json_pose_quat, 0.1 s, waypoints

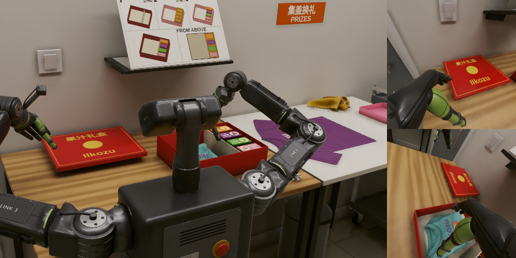R 426 -281 145, -8 2 -100, 71 71 -4, 96, tips 15 -11 123, 21 103 125, 4 106 125, -13 105 122, -28 103 103. L 559 198 162, -1 -57 -83, -100 0 1, 96, tips 15 10 124, 21 -103 125, 4 -104 125, -12 -104 121, -29 -104 103. Base. Camera -776 443 731, 80 -46 -37, -48 -87 4
{"right": {"position": [0.426, -0.281, 0.145], "rotation": [0.041, -0.384, -0.922, 0.005], "gripper": 0.096, "thumb": [0.015, -0.011, 0.123], "index": [0.021, 0.103, 0.125], "middle": [0.004, 0.106, 0.125], "ring": [-0.013, 0.105, 0.122], "little": [-0.028, 0.103, 0.103]}, "left": {"position": [0.559, 0.198, 0.162], "rotation": [0.213, 0.675, -0.676, 0.206], "gripper": 0.096, "thumb": [0.015, 0.010, 0.124], "index": [0.021, -0.103, 0.125], "middle": [0.004, -0.104, 0.125], "ring": [-0.012, -0.104, 0.121], "little": [-0.029, -0.104, 0.103]}, "base": [0.000, 0.000, 0.000]}

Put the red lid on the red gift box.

{"right": {"position": [0.449, -0.267, 0.146], "rotation": [0.059, -0.425, -0.903, -0.015], "thumb": [0.015, -0.009, 0.124], "index": [0.021, 0.104, 0.125], "middle": [0.004, 0.105, 0.125], "ring": [-0.013, 0.103, 0.122], "little": [-0.028, 0.102, 0.104]}, "left": {"position": [0.566, 0.199, 0.157], "rotation": [0.217, 0.670, -0.678, 0.210], "gripper": 0.094, "thumb": [0.015, 0.008, 0.124], "index": [0.021, -0.101, 0.125], "middle": [0.004, -0.101, 0.125], "ring": [-0.012, -0.101, 0.121], "little": [-0.028, -0.101, 0.104]}, "base": [-0.001, -0.001, 0.000]}
